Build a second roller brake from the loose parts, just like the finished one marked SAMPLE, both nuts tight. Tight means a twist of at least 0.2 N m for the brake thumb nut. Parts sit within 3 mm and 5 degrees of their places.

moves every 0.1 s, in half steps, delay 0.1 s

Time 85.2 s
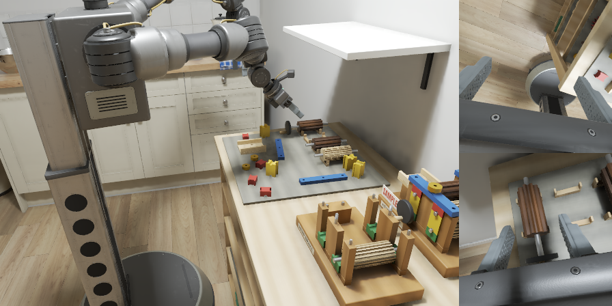C527 R559622556570571509513500401060e509543496 L505593609500600500531500405110e450504628

R504530497
hold
hold
hold
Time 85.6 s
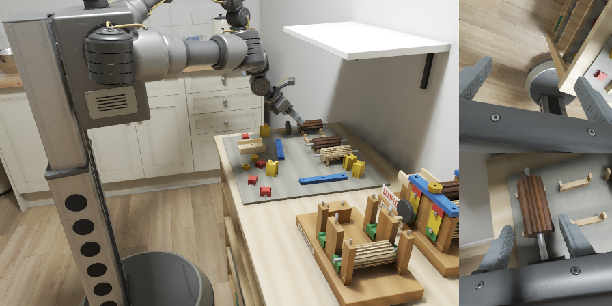C527 R560628557570571509513500401060e508550496 L505593609500600500531500405110e450504628

hold
R512510499500498500500
R523520503500494500500
R530528504e498534495
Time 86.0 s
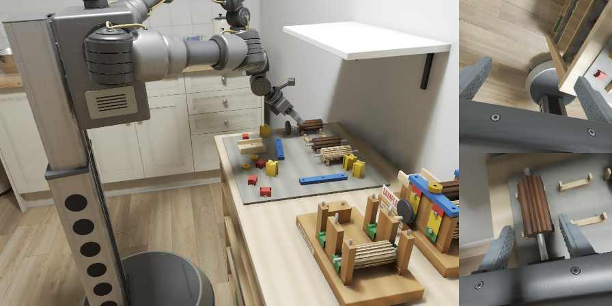C527 R562629557570571510514500401060e508551496 L505593609500600500531500405110e450504628

R530528504
R526528502
R522522504
R514514503
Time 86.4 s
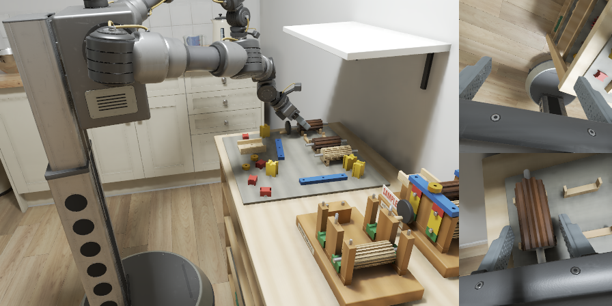C527 R567635558570571511516500401060e506557496 L505593609500600500531500405110e450504628

hold
hold
R500500500500500500460
R500500500500500500460
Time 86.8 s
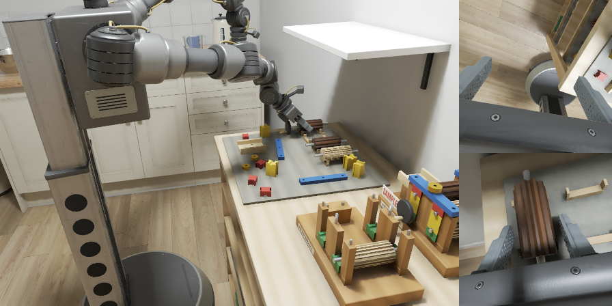C527 R569636558570571511516500401060e505558497 L505593609500600500531500405110e450504628

R498500499500500500460
R498500499500500500460
R500500500500500500490
R500500500500500500490
R500500500501500498490
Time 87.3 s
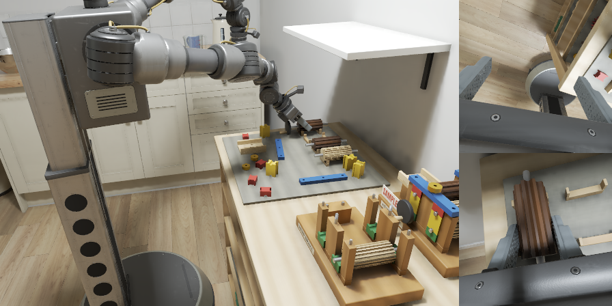C527 R569636558570571511516500401043e505558497 L505593609500600500531500405110e450504628

hold
R500500500500500500500
hold
hold
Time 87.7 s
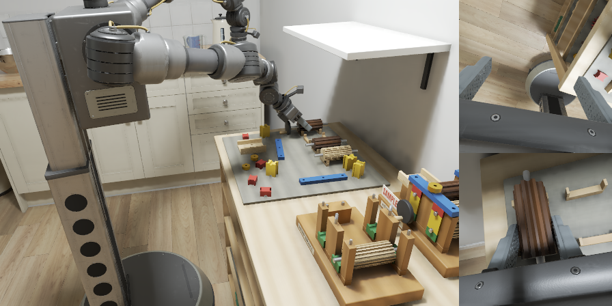C527 R568636558570571511516500401043e505558497 L505593609500600500531500405110e450504628

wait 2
R500480500
R499456497
R498430490500496500500
R494420477500490500500
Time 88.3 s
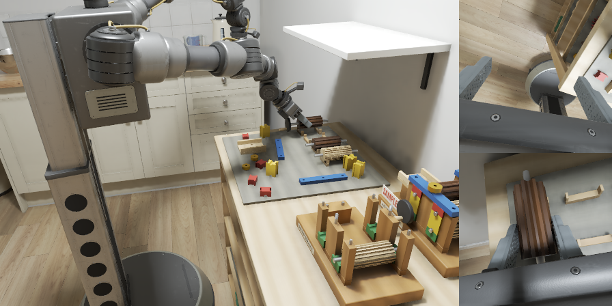C527 R568631558570571512516500401043e507555496 L505593609500600500531500405110e450504628

R489436454500476500500
R482462433499464502500e578446376
R475484416499454502500
R470492400499444502500
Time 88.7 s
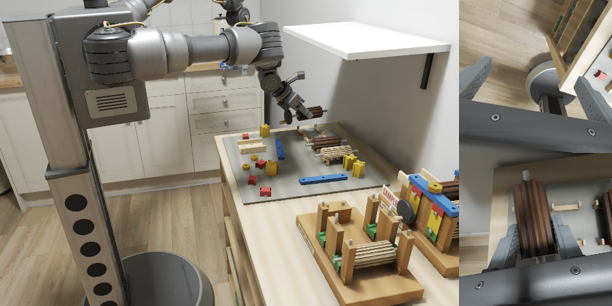C527 R565621549567571523534500406043e519543480 L505593609500600500531500405110e450504628

R461498385498436504500
R457500376498434504500
R455500375500432504500
R454500377501432503500e493500300
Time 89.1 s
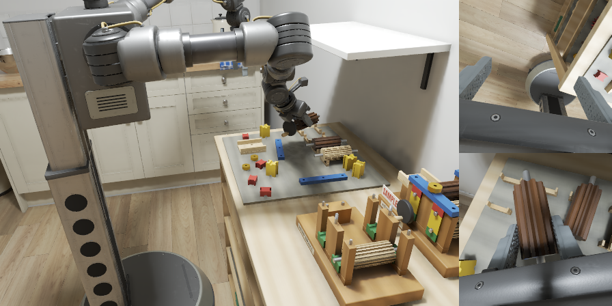C527 R558620526551572547569499428043e530535445 L505593609500600500531500405110e450504628

R454500377501432503500e475514309
R453500374499432502500e462516329
R454500372499432502500e450516341
R454504372500432500500
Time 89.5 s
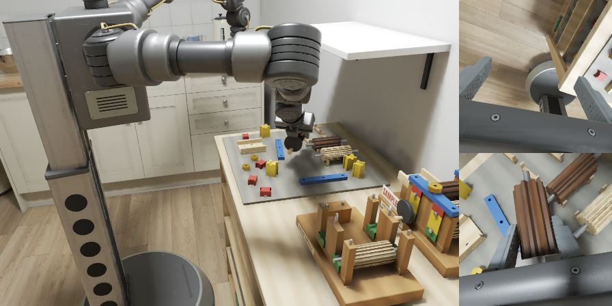C527 R549620502524573564594500466043e526536408 L505593609500600500531500405110e450504628

R455512375500434500500
R461520386498440499500e461506425
R466532407497450501500e474516454
R479554443499470502500e494528486
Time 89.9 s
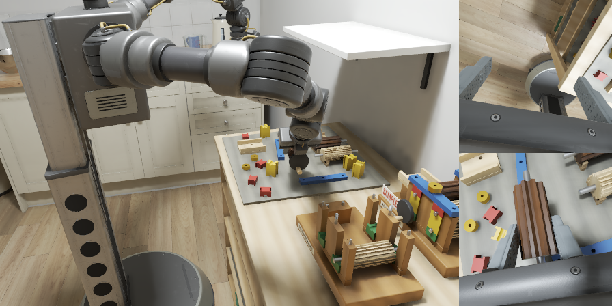C527 R541623479496574567600499507043e517537387 L505593609500600500531500405110e450504628

R491566473
R497564492
R499548497
R498528499
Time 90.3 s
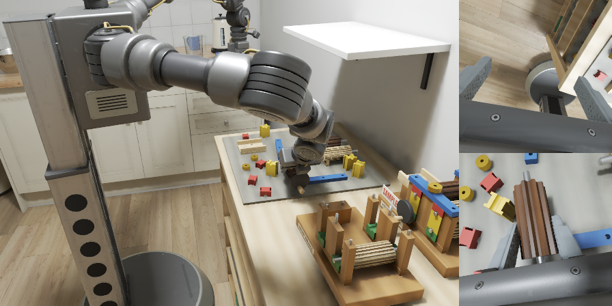C527 R539635474489574567599500516043e516543386 L505593609500600500531500405110e450504628

hold
hold
hold
R500500500
R500502500
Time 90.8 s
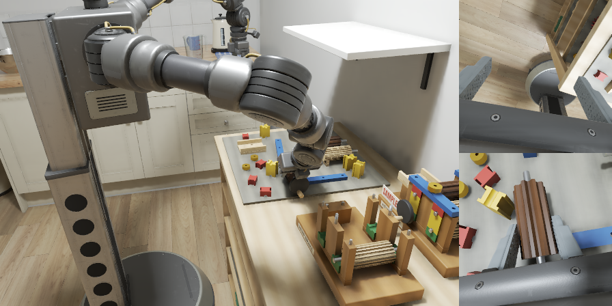C527 R539637474489574566599500516043e516546387 L505593609500600500531500405110e450504628

R500506500
R500508500
R500508500
R500508500
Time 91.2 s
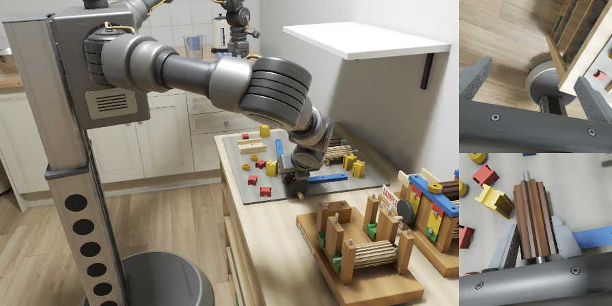C527 R539638474489574567599500516043e516546387 L505593609500600500531500405110e450504628

R500500500
hold
hold
hold
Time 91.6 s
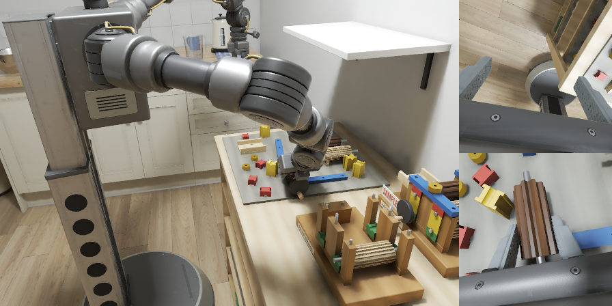C527 R539638474489574567599500516043e516546387 L505593609500600500531500405110e450504628

hold
hold
R500500500500500500517
hold
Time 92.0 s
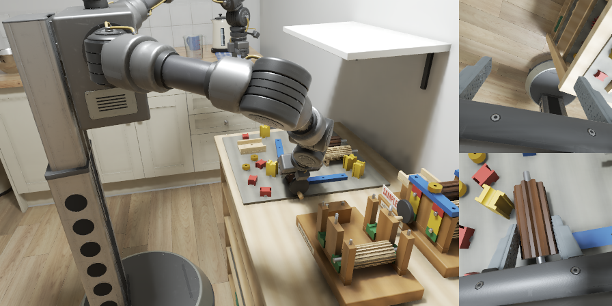C527 R539638474489574567599500516043e516546387 L505593609500600500531500405110e450504628

hold
hold
hold
hold
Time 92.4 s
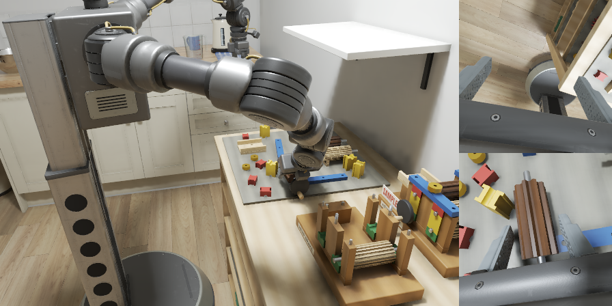C527 R539638474489574567599500516060e516546387 L505593609500600500531500405110e450504628

hold
R500500500481500497500
R499500502462500495500e523472538
R499496506446500491500
